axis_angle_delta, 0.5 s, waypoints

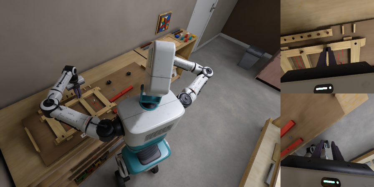R 358 -300 156, 0 0 -100, -43 -90 0, 35. L 541 323 69, 0 0 -100, 30 -95 0, 9. Base. Camera -275 293 984, 54 -36 -76, -45 -89 11

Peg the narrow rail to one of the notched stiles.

right position: 0.0 0.0 0.0
left position: 0.0 0.0 -1.3; rotation: -0.34 -0.64 -0.68 0.1; gripper: 0.0
base: 0.0 0.0 0.0
